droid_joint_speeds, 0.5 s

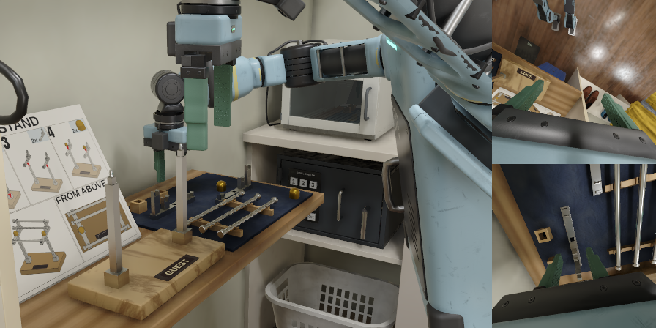R joints 88 45 -86 74 82 -83 -42, 548 -343 87, 0 0 -100, -94 33 0, 44. L joints 140 51 -105 127 -61 88 -108, 321 206 334, 0 0 -100, 0 100 0, 110. Torso joints 503. Base. Camera 181 787 462, 16 -95 -28, -98 -17 2

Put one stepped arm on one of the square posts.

[-0.15, -0.09, -0.07, -0.17, -0.03, 0.20, -0.04, 0.60, -0.01, 0.00, -0.01, 0.00, -0.01, -0.01, 0.00, 0.00, 0.003, 0.000, 0.000, 0.000]
